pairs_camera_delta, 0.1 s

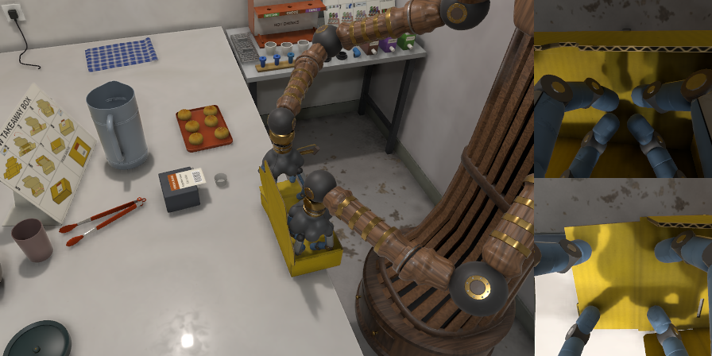R 58 37 1492, 6 72 69, -51 62 -60, 93, tips 0 -57 179, 56 0 178, -1 56 179, -55 2 178. L 115 192 1328, -6 61 79, 85 44 -27, 25, tips 0 26 174, 20 0 171, 0 -19 171, -20 0 171. Base. Camera 1836, 0 -72 -69

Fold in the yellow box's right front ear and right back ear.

R: position x=+3 y=+6 z=+8 rotation rx=+0.2 ry=+1.6 rz=-1.4 grip=+2 thumb thumb_x=+0 thumb_y=+0 thumb_z=+0 index index_x=+0 index_y=+0 index_z=+0 middle middle_x=+1 middle_y=+3 middle_z=+1 ring ring_x=-11 ring_y=-5 ring_z=+3 | L: position x=+0 y=+9 z=+7 rotation rx=+0.1 ry=-0.1 rz=+0.1 grip=+31 thumb thumb_x=+0 thumb_y=+13 thumb_z=+5 index index_x=+19 index_y=+0 index_z=+7 middle middle_x=+0 middle_y=-20 middle_z=+7 ring ring_x=-18 ring_y=+0 ring_z=+7 | base forward=+0 left=+0 turn_left=+0.0
